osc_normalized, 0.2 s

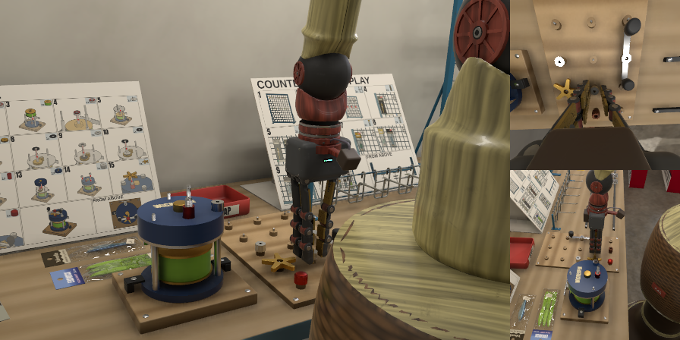R 279 -278 38, 0 0 -100, -64 -77 0, 23. Camera 84 472 385, 36 -89 -28, -93 -38 2

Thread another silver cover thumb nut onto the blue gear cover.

[0.000, 0.000, 0.000, 0.000, 0.000, 0.000, 0.87]
